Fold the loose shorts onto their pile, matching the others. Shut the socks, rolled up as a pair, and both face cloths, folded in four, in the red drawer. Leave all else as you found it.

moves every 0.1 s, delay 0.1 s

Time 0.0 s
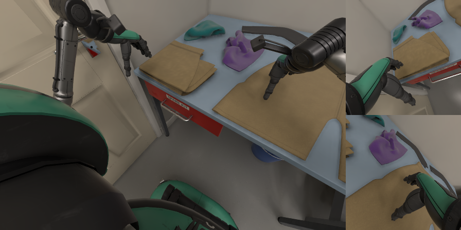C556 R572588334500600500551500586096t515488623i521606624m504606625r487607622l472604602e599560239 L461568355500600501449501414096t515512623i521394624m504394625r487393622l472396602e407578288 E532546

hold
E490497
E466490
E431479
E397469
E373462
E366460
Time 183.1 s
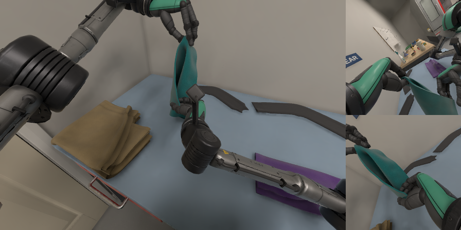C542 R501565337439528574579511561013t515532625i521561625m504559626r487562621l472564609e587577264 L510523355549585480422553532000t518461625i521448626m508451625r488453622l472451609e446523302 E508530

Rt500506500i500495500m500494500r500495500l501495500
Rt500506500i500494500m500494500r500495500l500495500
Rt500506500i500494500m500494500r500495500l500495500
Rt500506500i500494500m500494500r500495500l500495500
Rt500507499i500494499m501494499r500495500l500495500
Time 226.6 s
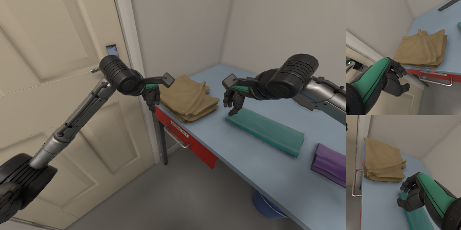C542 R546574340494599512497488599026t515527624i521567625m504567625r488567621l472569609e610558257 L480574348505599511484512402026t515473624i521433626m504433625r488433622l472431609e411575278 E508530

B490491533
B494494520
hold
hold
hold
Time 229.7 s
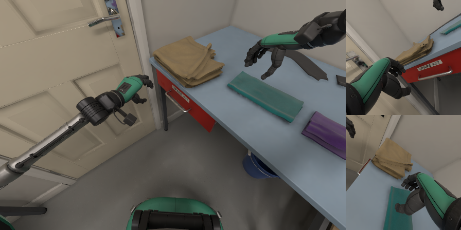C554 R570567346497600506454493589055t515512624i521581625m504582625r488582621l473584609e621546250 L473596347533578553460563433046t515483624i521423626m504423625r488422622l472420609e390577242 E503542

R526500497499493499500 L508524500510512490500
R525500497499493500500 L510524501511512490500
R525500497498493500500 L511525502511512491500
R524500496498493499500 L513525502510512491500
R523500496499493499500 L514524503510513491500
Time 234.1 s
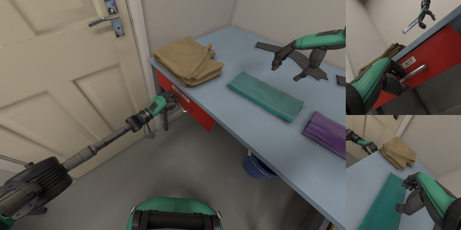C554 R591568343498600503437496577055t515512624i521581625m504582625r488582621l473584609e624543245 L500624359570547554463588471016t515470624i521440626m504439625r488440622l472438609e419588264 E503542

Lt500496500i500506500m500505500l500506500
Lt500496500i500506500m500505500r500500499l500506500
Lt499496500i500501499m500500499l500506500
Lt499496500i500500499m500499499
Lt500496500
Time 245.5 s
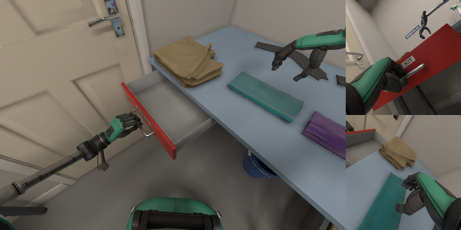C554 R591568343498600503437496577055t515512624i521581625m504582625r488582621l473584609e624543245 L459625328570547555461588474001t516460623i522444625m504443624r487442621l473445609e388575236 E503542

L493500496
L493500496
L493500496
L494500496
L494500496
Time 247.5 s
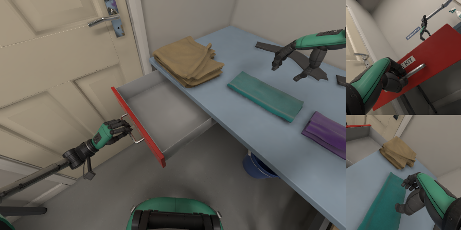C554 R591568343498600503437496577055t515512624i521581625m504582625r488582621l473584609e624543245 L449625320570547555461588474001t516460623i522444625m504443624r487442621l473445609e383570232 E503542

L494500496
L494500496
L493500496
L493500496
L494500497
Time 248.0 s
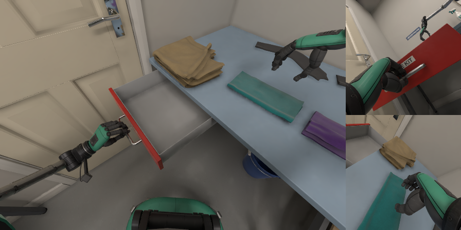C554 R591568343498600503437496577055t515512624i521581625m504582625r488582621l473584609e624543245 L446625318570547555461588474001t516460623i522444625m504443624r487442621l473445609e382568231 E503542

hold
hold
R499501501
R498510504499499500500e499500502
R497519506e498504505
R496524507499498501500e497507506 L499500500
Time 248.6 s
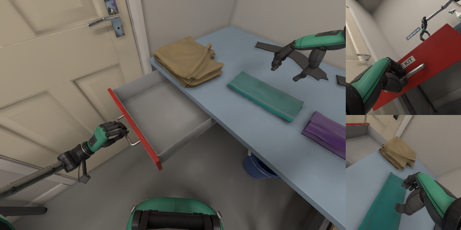C554 R591570344498600502436497577055t515512624i521581625m504582625r488582621l473584609e623543246 L446625318570547555461588474001t516460623i522444625m504444624r487442621l473445609e382568231 E503542

R497525507499498501500
R498524506499498501500
R498525504499498501500
R498526503499498501500
R499525502
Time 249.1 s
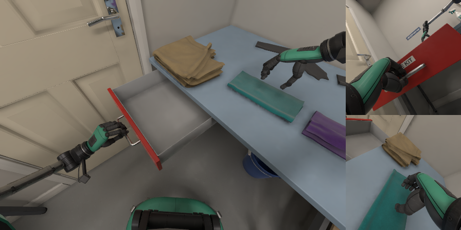C555 R589582346496600500434497575055t515512624i521581625m504582625r488582621l473584609e621548248 L446624318569547555461588474001t516460623i522444625m504444624r487442621l473445609e382567231 E503542

R499526500
R500523500
R500515499
R500506500
hold
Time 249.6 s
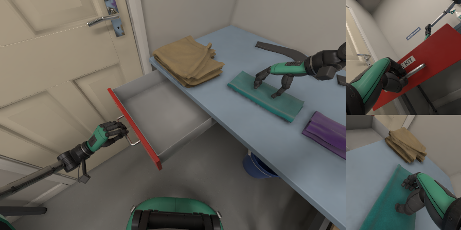C555 R589593347495600500433497574055t515512624i521581625m504582625r488582621l473584609e621550248 L446624318569547555461588474001t516460623i522444625m504444624r487442621l473445609e382567231 E503542

hold
R500499500
hold
hold
R500499500
hold
R500499500
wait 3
R499502500
R499503500
R499505500
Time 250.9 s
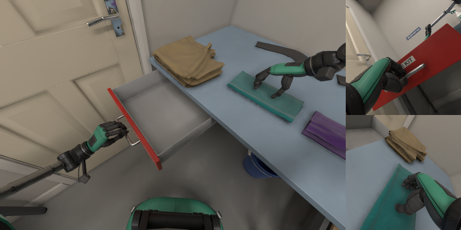C555 R589593347495600500433497574055t515512624i521581625m504582625r488582621l473584609e621551248 L446624318569547555461588474001t516460623i522444625m504444624r487442621l473445609e382568231 E503542

R500504500
R500504500
R500503500
R499504500
R499504500
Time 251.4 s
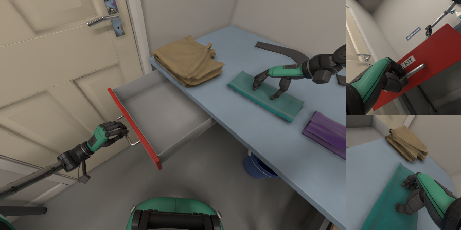C555 R589595347495600500433497574055t515512624i521581625m504582625r488582621l473584609e621551248 L446624318569547555461588474001t516460623i522444625m504444624r487442621l473445609e382568231 E503542

R499504500
R499505500 Li497522490l501503499
Rt500501501m500501500
hold
Ri501501500
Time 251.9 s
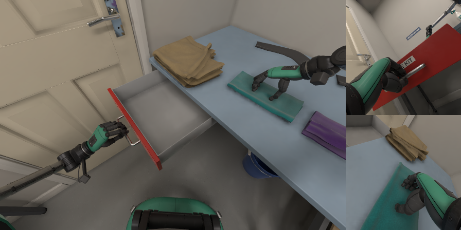C554 R589596347496600500433497575055t515511625i521581625m504581625r488582621l473584609e621552248 L446625318570547555462588474001t516460623i521444625m504444624r487442621l473445609e382568231 E503542

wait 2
Rt500504500i500495500m500495500r500495500l500495500
hold
Rr500495500l500495500
Ri500495500m500495500r500495500l500495500
Ri500495500m500495500r500495500l500495500
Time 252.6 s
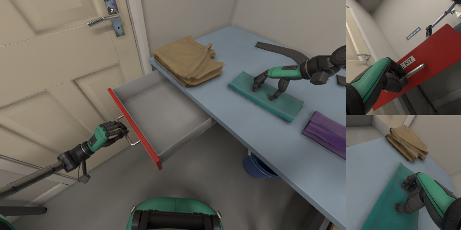C554 R589596347496600500433497575050t515512625i521576625m504576625r488576621l472578609e621552248 L446625318570547555462588474001t516460623i521444625m504444624r487442621l473445609e382568231 E503542

Rt500505500i500495500r500495500l500495500
Ri500495500m500495500r500495500l500495500
Rt500505500i500495500r500495500l500495500
Rt500506500i500495500m500496501r500495500l500495500 Li498522489l500502499
Rt500506500i500494500m500496501r500495500l500495500
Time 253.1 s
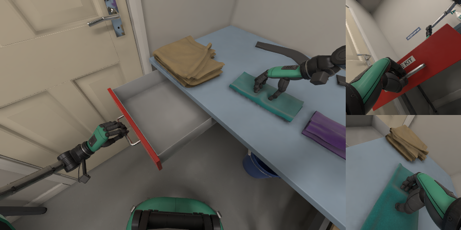C554 R589596347496600500433497575041t515514625i521569626m504570625r488569621l472570609e620552248 L446625318570547555462588474001t516460623i521444625m504444624r487442621l473445609e382568231 E503542

Rt500507500i500494500m500495500r500495500l500495500
Rt500508500i500494500m500494500r500495500l500495500
R500504499t500508500i500494500m500494500r500495500l500495500
Rt500508500i500494500m500495500r500495500l500495500
Rt501508500i500493500m500494500r500495500l500495500
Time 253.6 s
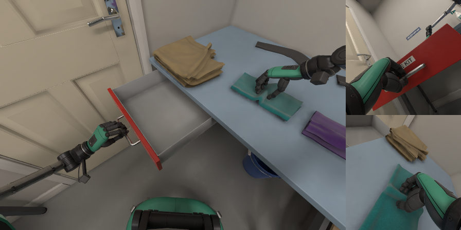C554 R589596347496600500433497575025t514521625i521561626m504562626r488561622l472562609e621551248 L446625318570547555461588474001t516460623i521444625m504444624r487442621l472445609e382568231 E503542

Rt501509500i500493500m500495500r500495500l500495500
Rt501509499i500493499m500495500r500495500l500495500
Rt500510499i500492499m500494500r500495500l500495500
Rt500505499i500492499m500494500r500495500l500495500
Ri500492498m500494499r500495500l501495500
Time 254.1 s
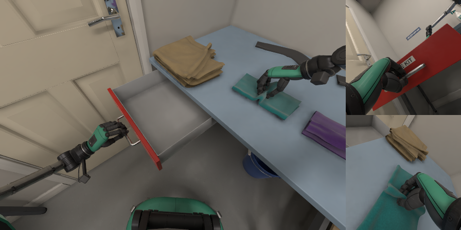C554 R589596347495600500433497575013t515527625i522555627m504556626r488554622l472555609e621551248 L446625318570547555461588474001t516460623i521444625m504444624r487442621l472445609e382568231 E503542

Ri499497499m500493499r500495500l501495500
Rm500493499r500495500l501496500
Rm500493499l500497500
Rt502521494i499488496m500495497
Rt504537485i498480491m501491494
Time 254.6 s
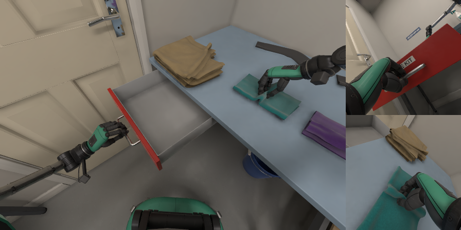C554 R589596347495600500433497574007t515530624i521552626m504551626r488548622l472549609e621551248 L446625318570547555461588474001t516460623i521444625m504444624r487442621l472445609e382568231 E503542

Rt506548475i497473486m501487491
Rt506544477
Ri496475487m500486492
Rt506543477
Ri496473486m499485492
R500505500t506543477
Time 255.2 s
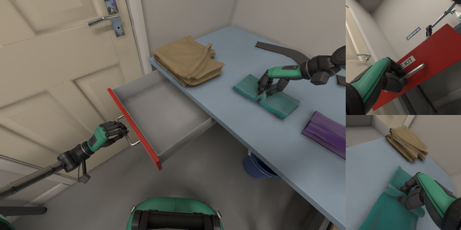C554 R589596347495600500433497575004t515533624i522552626m506553626r488548622l472549609e621551248 L446625318570547555461588474001t516460623i521444625m504444624r487442621l472445609e382568231 E503542

Rm500484492
R500505500t506544477
Rt506544476m502484492
Ri496472485
Rt506545476m503484492
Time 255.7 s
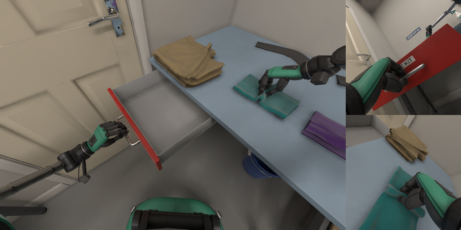C554 R589596347495600500433497575004t515533624i521551626m503552626r488548622l472549609e621552248 L446625318570547555461588474001t516460623i521444625m504444624r487442621l472445609e382568231 E503542

R500504499
Lt504463478l500501500
hold
hold
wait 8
R499496499499499500500
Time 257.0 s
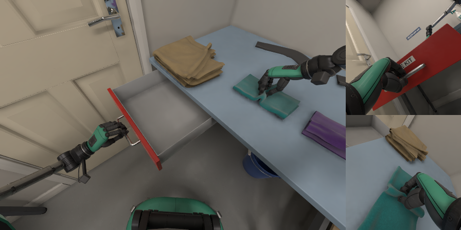C554 R589596347495600500433497575003t515533624i522551626m505552627r488548622l472549609e621551248 L446625318570547555462588473000t515459623i521444625m504444624r487442621l473444609e382568231 E503542

R499486499
R499479500500499501500
R500475500501500501500m500483491
R499475499502500501500
R497474498502500502500
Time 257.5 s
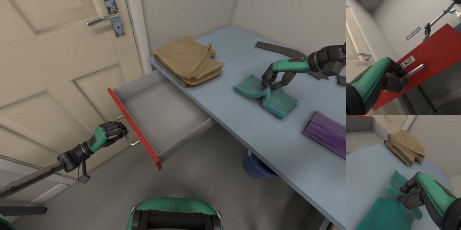C555 R589586347494600501433495574003t515533624i522552626m505552627r488548622l472549609e621549248 L446625318570547555462588473000t515459623i521445625m504444624r487442621l473444609e382567231 E503542

R495473497502501502500
R494474496503501502500
R493475496503501501500
R492476495502501502500
R491478495502501502500
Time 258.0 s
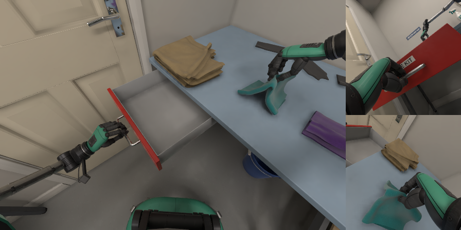C555 R586574345491599506435490575003t515534624i522552626m504553627r488548622l472549609e623546246 L446625318570547555462588473000t515459623i521445625m504444624r487442621l473444609e382568231 E503542

R490480495503501502500
R490482495
R489485494502501501500
R488487494502501501500
R486488493502501501500
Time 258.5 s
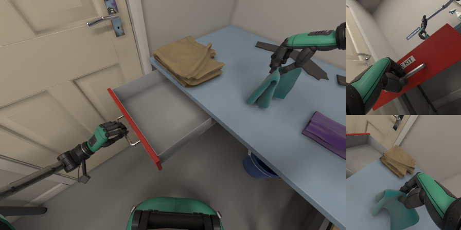C555 R581565342490599510436486576003t515534624i522551626m504553627r488548622l472549609e624543243 L446625318570547555462588473000t515459623i521445625m504444624r487442621l473444609e382568231 E503542

R483488493502501502500
R481489493
R480490492501502501500e502493496
R478490492502502501500
R477491491
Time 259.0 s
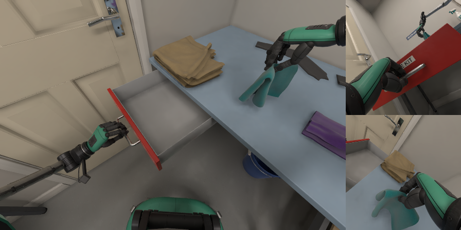C554 R571560339488598513439482577003t515534624i522552626m504553627r488548622l472549609e625541241 L446625318570547555462588473000t515459623i521445625m504444624r487442621l473444609e382568231 E503542

R475494490501501501500
R474495490502501501500
R474496491502501501500
R483497494m501482490
hold
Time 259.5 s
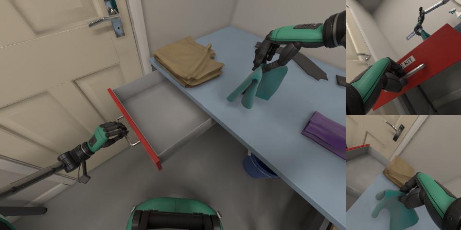C554 R560558335487598516440479577003t515534624i522552626m504553627r488548622l472549609e625541241 L446625318570547555462588473000t515459623i521445625m504444624r487442621l473444609e382568231 E503542

hold
R500500500
Lm500509496l499501500
hold
hold
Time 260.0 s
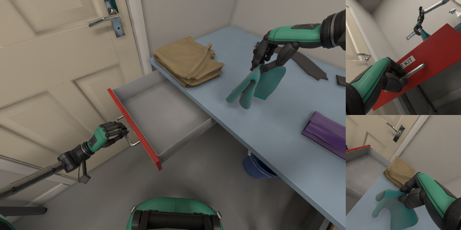C554 R560558334487598516440479577003t514534624i522552626m503552627r488548622l472549609e625541241 L446625318570547555462588473000t515459623i521445625m503444624r487442621l472444609e382568231 E503542

hold
hold
hold
hold
hold
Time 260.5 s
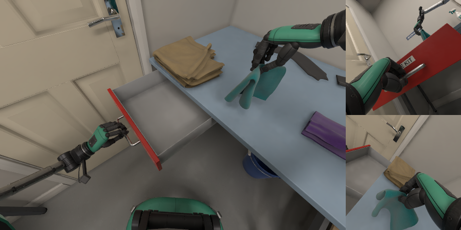C554 R560558334487598516440479577003t514534624i522551626m503552627r488548622l472549609e625541241 L446625318570547555462588473000t515459623i521445625m503444625r487442621l472444609e382568231 E503542

hold
hold
hold
hold
hold
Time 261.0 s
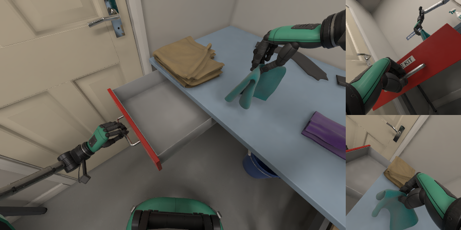C554 R560558334487598516440479577003t514534624i522551626m503552627r488548622l472549609e625541241 L446625318569547555462588473000t515459623i521445625m503444625r487442621l472444609e382568231 E503542

hold
hold
hold
hold
hold
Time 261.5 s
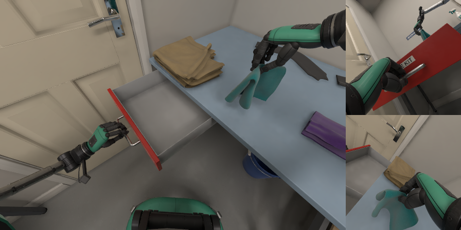C554 R560558334487598516440479577003t514534624i522551626m503552627r488548622l472549609e625541241 L446625318570547555462588473000t515459623i521445625m503444625r487442621l472444609e382568231 E503542

hold
hold
hold
hold
Lt505464479r500505498l498502500
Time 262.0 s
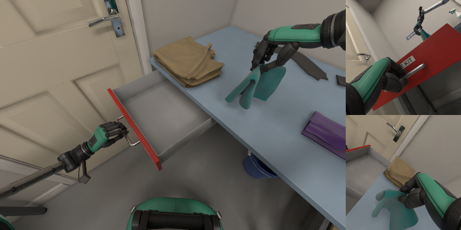C554 R560558334487598516440479577002t514534624i522552626m503552627r488548622l472549609e625541241 L446625318569547555462588473000t515459623i521445625m503444625r487442621l472444609e382568231 E503542

R497500498
R487500491501501500500
R475501484502501501500
R467501480503500502500
R465501482503500502500
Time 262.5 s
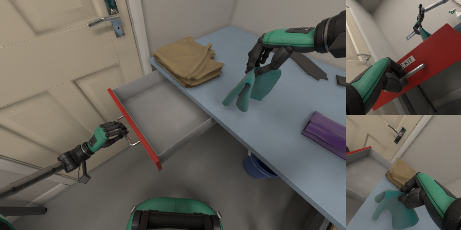C554 R552558329486597519441477577002t514534624i522552626m503552627r488548622l472549609e626540240 L446625318569547555461588474000t515459623i521445625m503444625r486442621l472444609e382568231 E503542

R466500484503500502500
R467500487503500503500
R467501489503500503500
R468502491503500503500
R469501493503500502500
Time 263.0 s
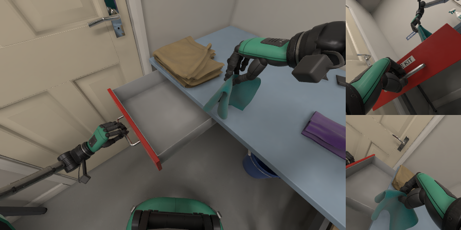C554 R535559323482595524442470576002t514535624i522552626m503552627r488548622l472549609e623545245 L446625318569547555461588474000t515459623i521445625m503444625r486442621l472444609e382568231 E503542

R471501495503501502500
R472502497504501502500
R473503499504500503500
R471504502505500503500e487515518
R470505505505500504500
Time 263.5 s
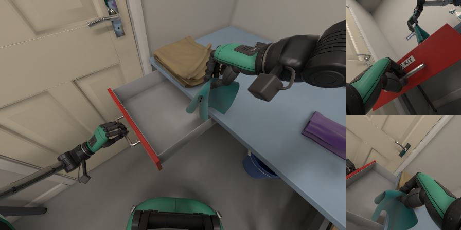C554 R521560322478593530444463574002t514535624i522552626m503553628r488548622l472549609e617553254 L446625318569547555461588474000t515459623i521445625m503444625r486442621l472444609e382568231 E503542

R468506508505500504500
R468508511504500504500
R467509514505500503500
R468509516505500503500
R469510517505500504500
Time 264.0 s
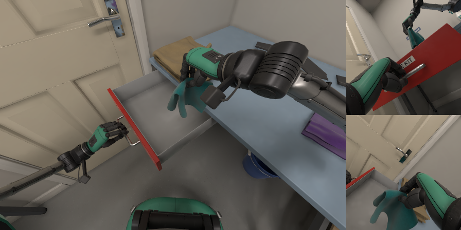C554 R504563328473589537447454571002t514535624i522552626m503553628r488548622l472549609e605563264 L446625318569547555461588474000t515459623i521445625m503444625r486442621l472444609e382568231 E503542

R471510518505500504500
R474510520505500504500
R476510521505500503500
R478511523505500503500
R479511524505500503500 Lt504464479r501504499l499502500
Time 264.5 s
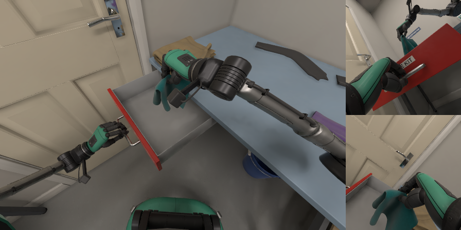C554 R491568338468584543450446567002t514535624i522552626m503553628r488548622l472549609e594571270 L446625318569547555461588474000t515459623i521445625m503444625r486442621l472444609e382568231 E503542

R480512525505500503500
R480512525504500503500e481507507
R480513526504500503500e480507507
R481513526504500504500e479507506
R482516525504500504500
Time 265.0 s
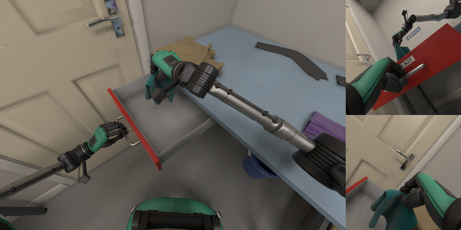C554 R480575351463579549452439563002t514535624i522552626m503553628r488548622l472549609e583574274 L446625318569547555461588473000t515459623i521445625m503444625r487442622l472444610e382568231 E503542

R483516524504500503500
R484517522504500503500
R486519520504500503500
R488522518t507543476
R490525516
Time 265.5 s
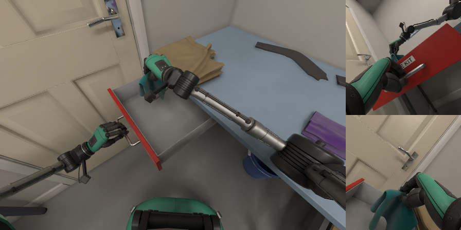C554 R472584361460575553455434560002t514535624i522552626m503553628r488548622l472549609e572579274 L446625318569547555461588473000t515459623i521445625m503444625r487442622l472444610e382568231 E503542

R491528514
R492530512
R495520508
R498507503
R500500500
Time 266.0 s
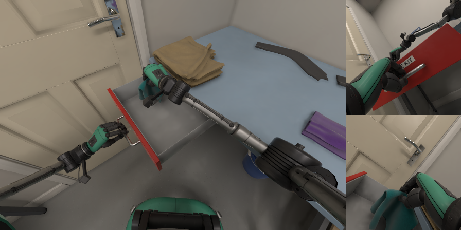C554 R469594366460575553455433560002t514535624i522552626m503553628r488548622l472549609e566581274 L446625318569547555461588473000t515459623i521445625m503444625r487442622l472444610e382568231 E503542

hold
hold
hold
Lt503465479r500505498l500502499
hold
